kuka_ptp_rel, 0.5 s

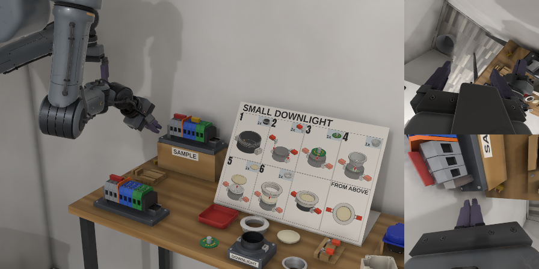R joints -16 -7 -9 103 40 -37 -97, 453 -274 127, 64 -34 -69, -61 33 -72, 5. L joints 24 -11 -40 88 19 -114 24, 460 -54 268, 0 0 -100, 0 -100 0, 94. Torso joints 612. Base. Camera -1054 -744 707, 91 19 -36, 20 -98 0

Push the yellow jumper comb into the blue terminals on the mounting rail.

R: PTP_REL {A1 0.48, A2 0.47, A3 0.95, A4 -5.70, A5 -3.43, A6 3.77, A7 4.62}
R: GRIP(7.7)
